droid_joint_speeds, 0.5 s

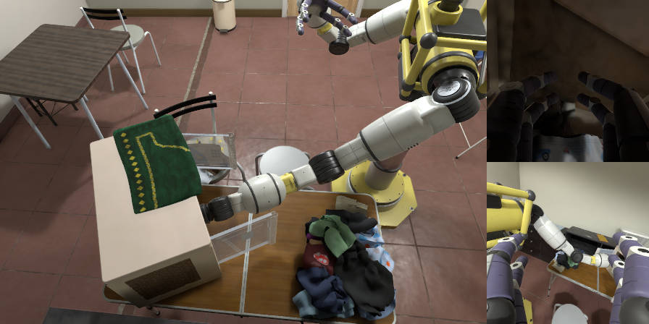R joints 49 10 -18 106 -63 87 -136, 505 23 613, -46 88 -7, 86 47 22, 202, tips 29 -117 235, 29 116 235, -29 116 235, -29 -116 235. L joints 49 16 38 43 -160 14 -105, 1077 958 196, 87 47 -16, 50 -77 39, 45, tips 29 35 235, 29 -36 235, -29 -35 235, -29 36 235. Torso joints 568. Camera 494 1340 1359, 19 -57 -80, -97 -25 -5

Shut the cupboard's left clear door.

[0.00, 0.00, 0.00, 0.00, 0.00, 0.00, 0.00, 0.00, 0.000, 0.000, 0.000, 0.000, 0.000, 0.000, 0.000, 0.000, 0.000, 0.000, 0.000, 0.000, 0.00, -0.09, 0.19, 0.10, 0.26, 0.01, 0.25, 0.97, 0.000, -0.031, 0.000, 0.000, 0.029, 0.000, 0.000, 0.024, 0.000, 0.000, -0.029, 0.000, 0.000]
